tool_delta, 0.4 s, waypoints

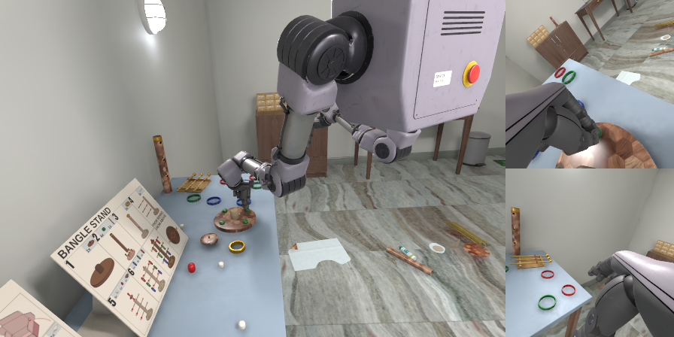R 195 367 1269, -48 88 1, -46 -26 85, 96, tips 15 -12 123, 26 105 124, 5 106 125, -16 106 122, -40 102 103. L -71 569 1043, 0 100 0, -29 0 -96, 0, tips 14 -40 124, 20 -48 125, 5 -48 124, -12 -41 60, -27 -39 54. Base. Camera 1380, -3 36 93, 100 7 0

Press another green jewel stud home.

R500499500500501500500t500500500i500500500m500500500r500500500 L500493516500500502500t501498499i500497501m500498501l500501500 B500499500
